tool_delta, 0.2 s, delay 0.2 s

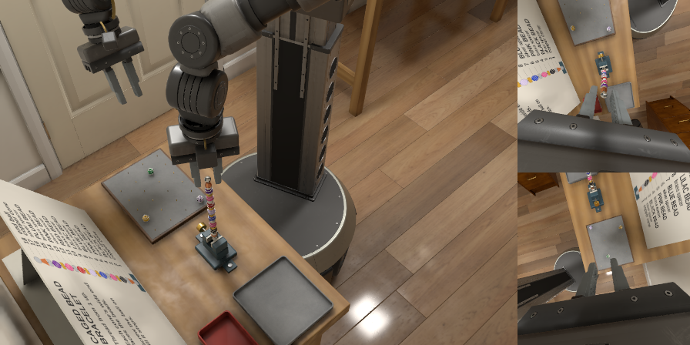R -262 801 850, 25 91 -32, -79 0 -61, 25. L -93 793 630, 0 100 0, 98 0 21, 25. Base. Camera 1045, 0 78 63, 100 0 0

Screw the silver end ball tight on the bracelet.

R500500500 L499500499500501460500 B500500500
